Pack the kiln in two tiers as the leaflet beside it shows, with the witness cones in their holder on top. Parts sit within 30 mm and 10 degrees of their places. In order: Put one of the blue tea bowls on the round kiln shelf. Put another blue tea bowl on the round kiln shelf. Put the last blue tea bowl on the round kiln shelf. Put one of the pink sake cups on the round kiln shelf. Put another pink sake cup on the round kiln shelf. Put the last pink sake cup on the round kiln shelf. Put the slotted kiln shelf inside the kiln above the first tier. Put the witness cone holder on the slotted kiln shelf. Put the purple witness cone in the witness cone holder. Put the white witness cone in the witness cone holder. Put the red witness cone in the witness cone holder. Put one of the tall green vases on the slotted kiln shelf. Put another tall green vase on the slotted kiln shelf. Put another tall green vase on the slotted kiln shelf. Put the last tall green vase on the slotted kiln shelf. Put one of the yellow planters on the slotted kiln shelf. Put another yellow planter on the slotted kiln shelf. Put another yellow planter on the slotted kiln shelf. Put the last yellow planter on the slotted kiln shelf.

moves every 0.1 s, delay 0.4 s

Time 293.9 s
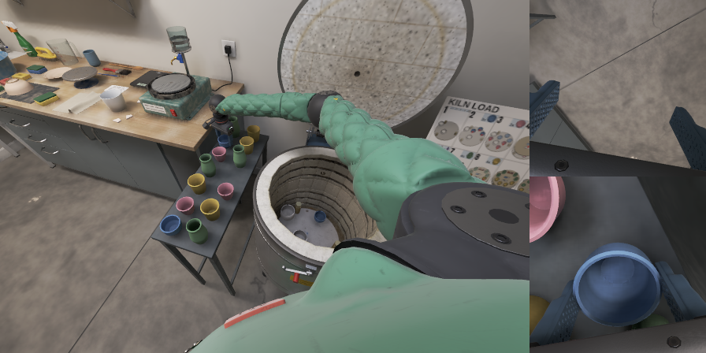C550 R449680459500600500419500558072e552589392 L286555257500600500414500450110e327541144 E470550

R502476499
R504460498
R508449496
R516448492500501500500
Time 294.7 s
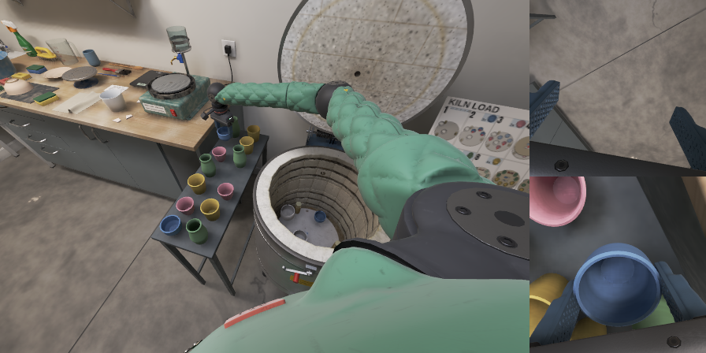C550 R452661457500600501419500559071e561580394 L286555257500600500414500450110e327541143 E470550

R549488472500502500500e546491492
R551494471500502500500
R551498471499503500500
R550499471
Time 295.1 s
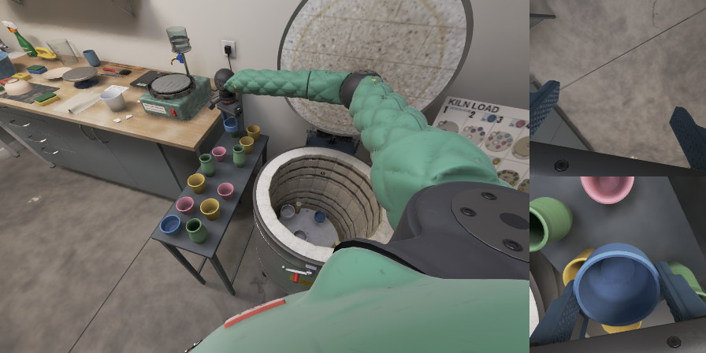C550 R467648448500600500421500561071e581573393 L286555257500600500414500450110e326541144 E470550

R550500471499502500500
R550500471499503500500
R551500472499503500500
R551500472500503500500
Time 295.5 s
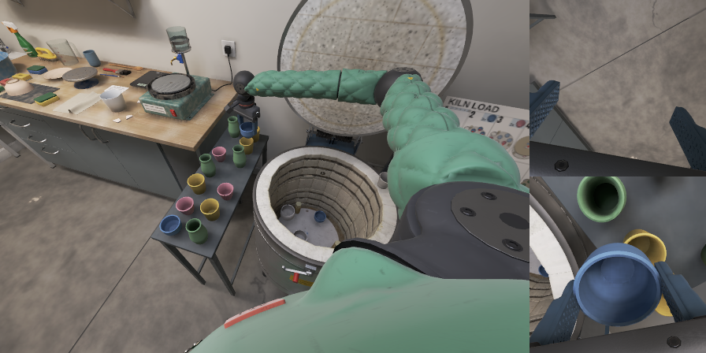C550 R487646437500600501423500563071e603570387 L286555257500600500414500450110e326541144 E470550

R551500471
R551499470500502500500e540490474
R551499471499503500500e538489473
R549501472499503500500e536490472
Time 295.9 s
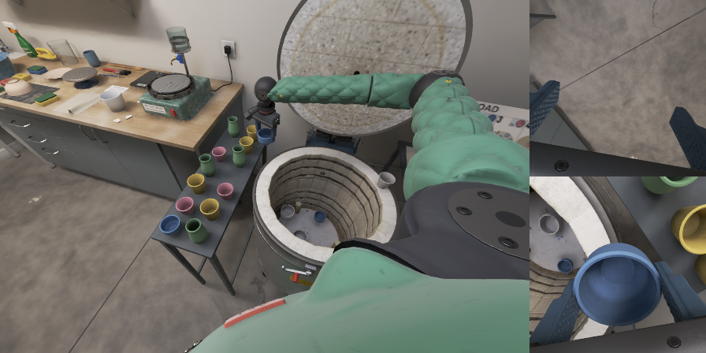C550 R507646425500600500425499566071e623568377 L285555257500600500414500450110e326541144 E470550

R550503472499503500500e537489469
R549507473500503500500
R549512474500503500500
R546520476500503500500
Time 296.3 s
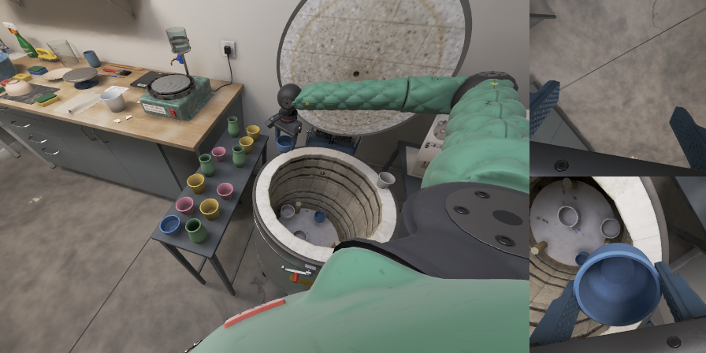C550 R528647413500600500428499569071e641563364 L285555258500600500414500450110e325541144 E470550

R543528478499503500500
R537537483
R530544488500502500500
R522548493500503500500
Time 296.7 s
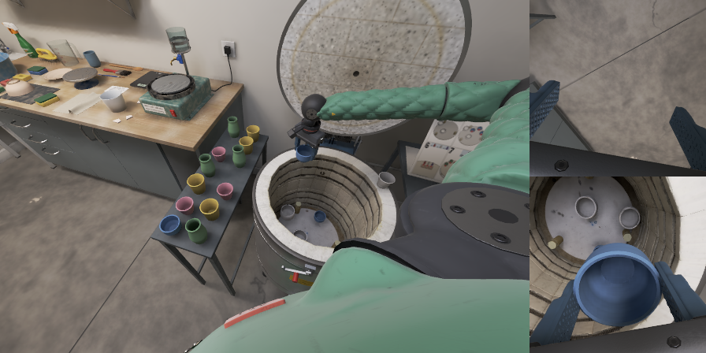C550 R547652403500600501431499572071e656558350 L285555258500600500414500450110e325540145 E470550

R515551496500503500500
R510554499500503500500
R506555502500503500500
R503555504501503500500e480520521
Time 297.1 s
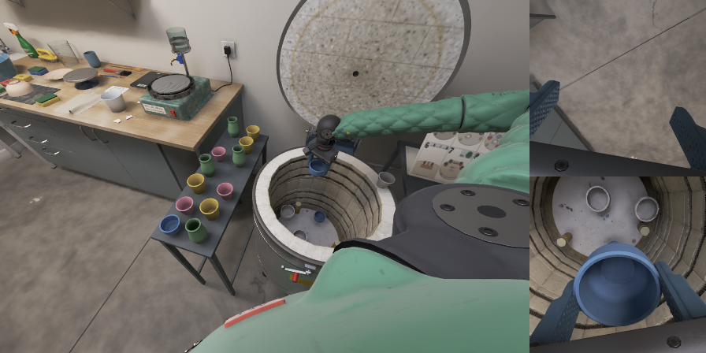C550 R560670398500600500433500575071e660558345 L285555258500600500414500450110e325540145 E470550

R502554505501502500500
R502554505501502500500
R502553504500502500500
R502554505500502500500
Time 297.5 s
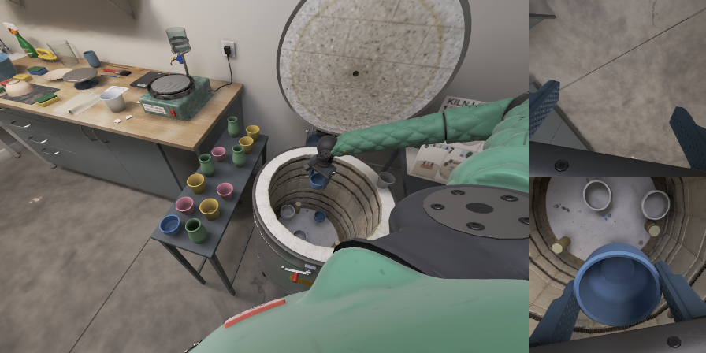C550 R563694398500600499437500577071e654566351 L285555258500600500414500450110e325540145 E470550

R502554505500502500500
R501555504501503500500
R501555504
R501553504501502500500e471532513
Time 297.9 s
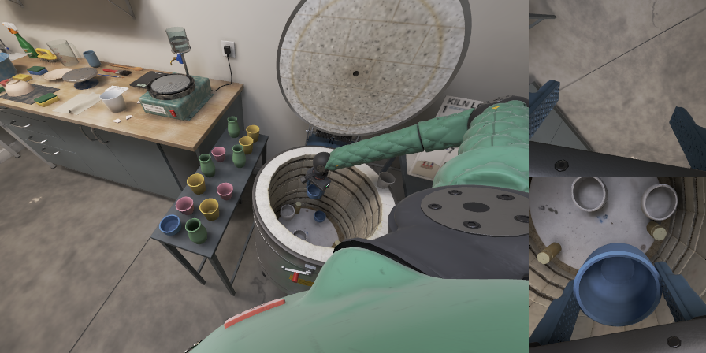C550 R563717401500600499439501579071e646576357 L285555258500600500414500450110e325540145 E470550

R502555503
R501554503500502500500
R501555501500502500500
R500553501
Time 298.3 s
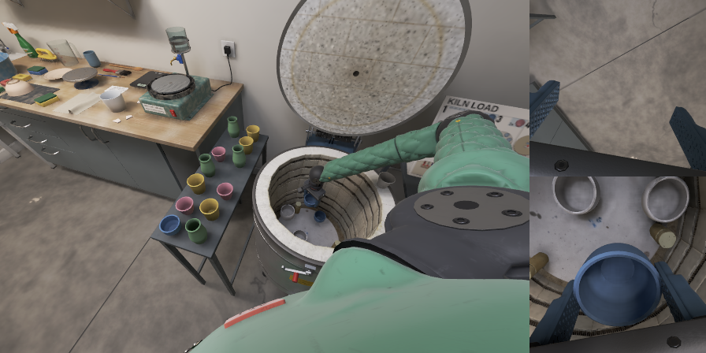C550 R564741402500600500442500581071e636590362 L285555258500600500414500450110e325540145 E470550

R501555500
R501550500e466538500
R501547500e466537498
R500540500e470533496
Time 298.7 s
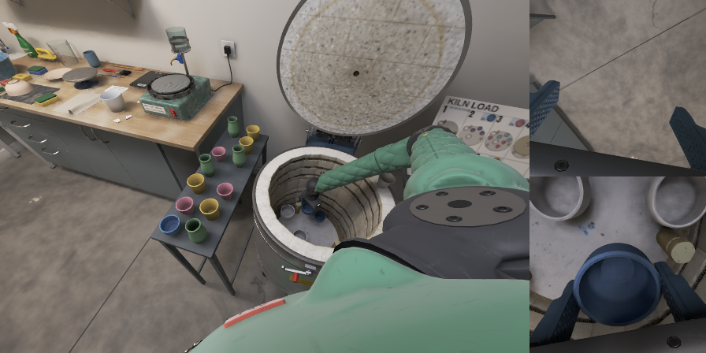C550 R564764404500600499443501582071e624605364 L285555258500600500414500450110e325540145 E470550

R501532499e475529494
R500521500
R501509500
R500501500
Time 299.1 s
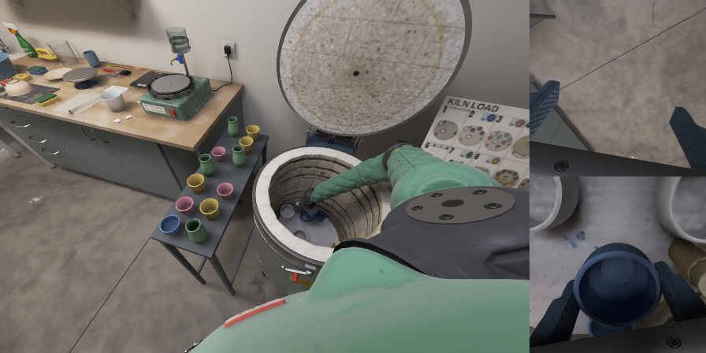C550 R564785404500600499443501582071e611620363 L285555258500600500414500450110e325540144 E470550

hold
hold
hold
hold
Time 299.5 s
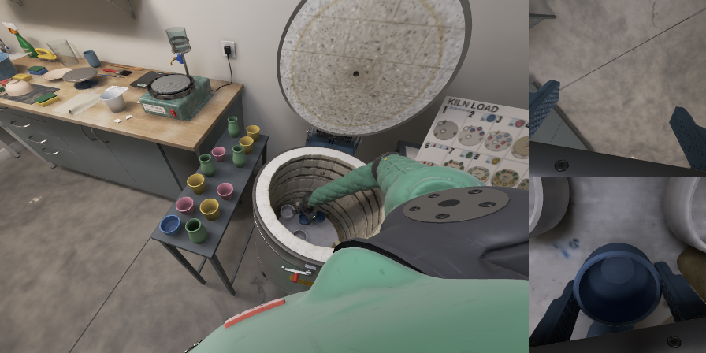C550 R564791404500600500443500582071e607625361 L285555258500600500414500450110e326541144 E470550

R500499500
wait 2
R501499500
hold
R501501500
R501508499
R501517499
R501518499
R500515499
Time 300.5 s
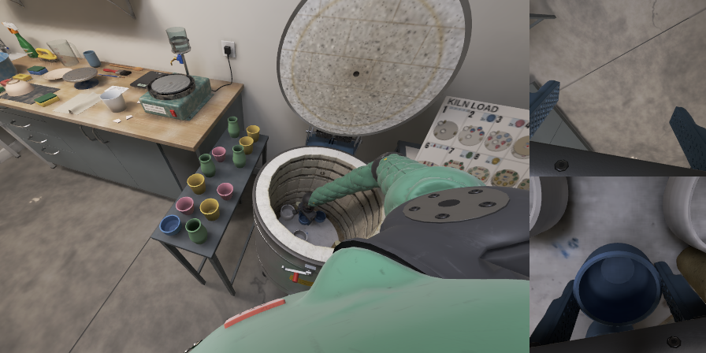C550 R564791404500600500443500582071e607625361 L285555258500600500414500450110e326540145 E470550

R500507500
hold
hold
hold
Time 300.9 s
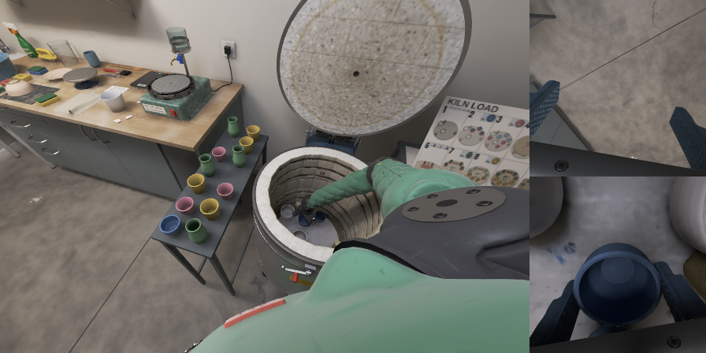C550 R564797404500600500443500582071e602631359 L285555258500600500414500450110e326540145 E470550

R500501499500500501517
hold
hold
R501500500
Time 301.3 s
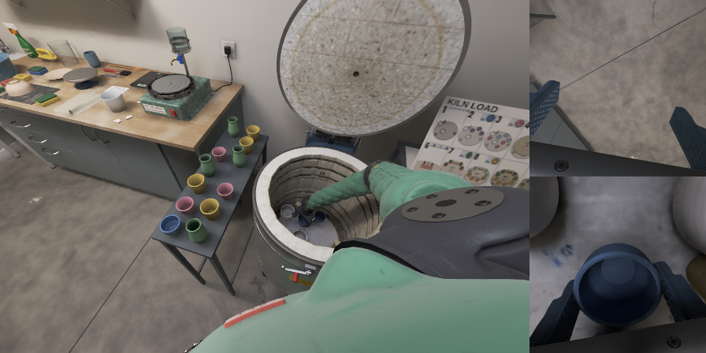C550 R564798404500600500443500582071e602632359 L285555258500600500414500450110e326540145 E470550

R502496500
R501484500
R501469500
R500455500
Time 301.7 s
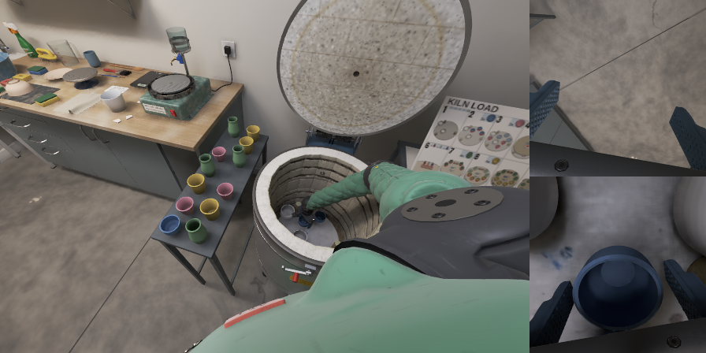C550 R564799404500600500443500582088e602632359 L285555258500600500414500450110e326540145 E470550

R500447500
R500445499500501500500
R501443498500501499500e529459507
R501443498e527461505
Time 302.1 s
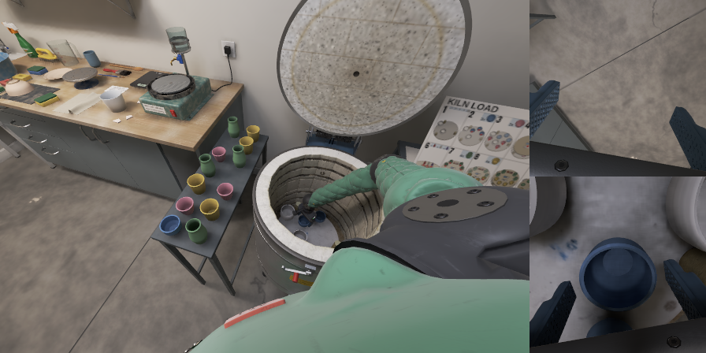C550 R564788404500600500443500582088e610622362 L285555258500600500414500450110e326540144 E470550

R500444497e526465501
R500444496500501500500e526466498
R500444495e524467497
R500444495500501499500
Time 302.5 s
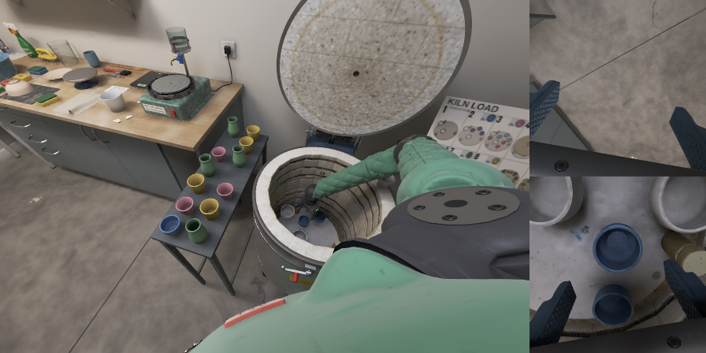C550 R564764404501600501444500583088e623605364 L285555258500600500414500450110e325540145 E470550

R499443494500501499500
R499443493500501499500
R500445492
R499444493500501499500
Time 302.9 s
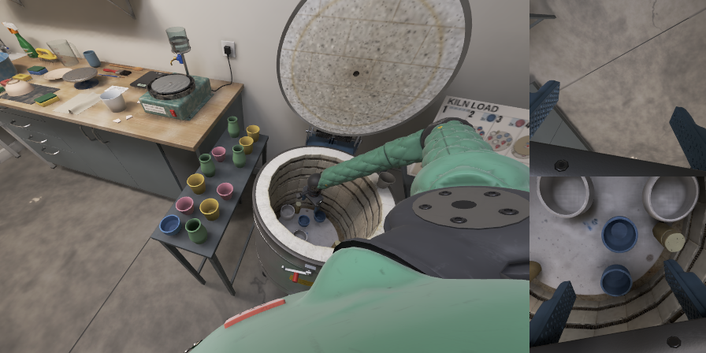C550 R564741402501600502445499584088e635590362 L285555258500600500414500450110e325540145 E470550

R500445492
R499444493500501499500
R500444493500501499500
R499444492500502499500
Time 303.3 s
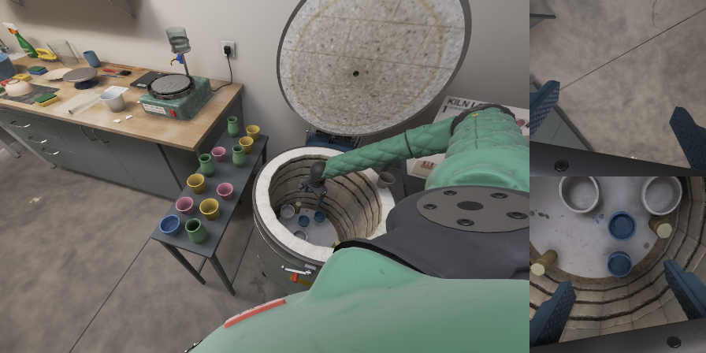C550 R563718399503600502446499584088e646577357 L285555258500600500414500450110e325540145 E470550

R498445492
R494445491500501499500
R491445490500501499500
R486447487500501499500
